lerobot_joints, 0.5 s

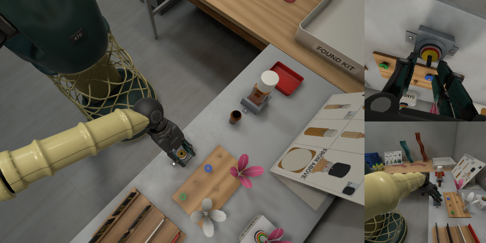R joints 109 32 59 117 60 64 -84, 747 -46 64, 53 0 -85, 1 100 1, 39. Torso joints 583. Camera 860 -122 784, -26 22 -94, 74 67 -5
{"j1.pos": 108.8, "j2.pos": 31.7, "j3.pos": 59.4, "j4.pos": 116.9, "j5.pos": 60.4, "j6.pos": 63.6, "j7.pos": -83.7, "grip.pos": 34, "t1.pos": 582.5}

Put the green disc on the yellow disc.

{"j1.pos": 109.8, "j2.pos": 36.5, "j3.pos": 58.1, "j4.pos": 111.9, "j5.pos": 63.1, "j6.pos": 59.1, "j7.pos": -93.4, "grip.pos": 34, "t1.pos": 582.3}
